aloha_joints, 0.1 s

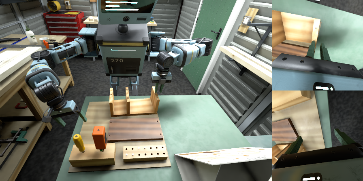R joints 115 41 -88 74 -79 81 31, 608 -254 906, 0 27 -96, 1 -96 -27, 110. L joints 136 52 -104 122 -80 84 -112, 424 219 960, 1 -2 -100, 1 100 -2, 19. Torso joints 392. Base. Camera 1045 13 1461, -78 8 -63, 7 100 4
[2.382, 0.911, -1.807, 2.134, -1.393, 1.468, -1.963, 0.17, 2.004, 0.724, -1.532, 1.294, -1.381, 1.418, 0.546, 1.00, 0.392, 0.000, 0.000, 0.000]

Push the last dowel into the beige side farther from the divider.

[2.387, 0.901, -1.808, 2.133, -1.390, 1.484, -1.955, 0.17, 2.008, 0.724, -1.531, 1.295, -1.380, 1.421, 0.547, 1.00, 0.391, 0.000, 0.000, 0.000]
